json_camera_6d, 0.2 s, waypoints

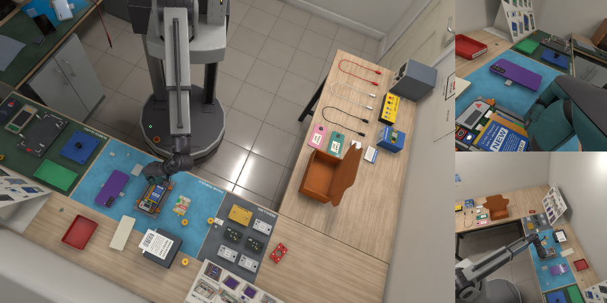R -328 137 1227, -24 65 72, -91 -41 7, 0, tips 22 45 80, 18 49 119, 6 37 88, -9 31 78, -19 32 71. Base. Camera 1272, 11 -40 -91
{"arm": {"position": [-0.328, 0.137, 1.227], "rotation": [-0.339, 0.639, -0.690, -0.910, -0.409, 0.067], "gripper": 0.000, "thumb": [0.022, 0.045, 0.080], "index": [0.018, 0.049, 0.119], "middle": [0.006, 0.037, 0.088], "ring": [-0.009, 0.031, 0.078], "little": [-0.019, 0.032, 0.071]}, "base": [0.000, 0.000, 0.000]}

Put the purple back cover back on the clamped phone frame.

{"arm": {"position": [-0.353, 0.135, 1.225], "rotation": [-0.339, 0.640, -0.690, -0.910, -0.409, 0.067], "gripper": 0.000, "thumb": [0.022, 0.046, 0.080], "index": [0.018, 0.050, 0.119], "middle": [0.007, 0.037, 0.087], "ring": [-0.008, 0.031, 0.078], "little": [-0.019, 0.032, 0.071]}, "base": [0.000, 0.001, 0.000]}
